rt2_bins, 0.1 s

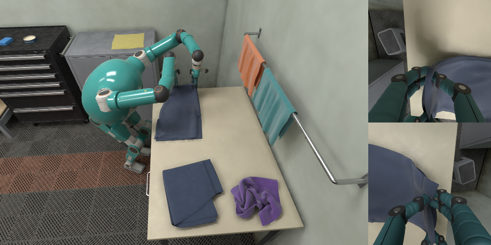R 377 151 899, 9 10 -99, -37 93 6, 0, tips 0 -8 145, 12 5 147, -12 6 146. L 504 202 898, -6 3 -100, 37 -93 -5, 0, tips 0 9 146, 12 -7 147, -12 -7 146. Base. Camera 791 -949 1802, -20 64 -74, 95 30 0

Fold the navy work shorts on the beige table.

0 130 124 133 135 131 128 255 128 128 128 128 128 128 128 128 128 130 124 133 134 131 128 255 128 128 128 128 128 128 128 128 128 128 128 128
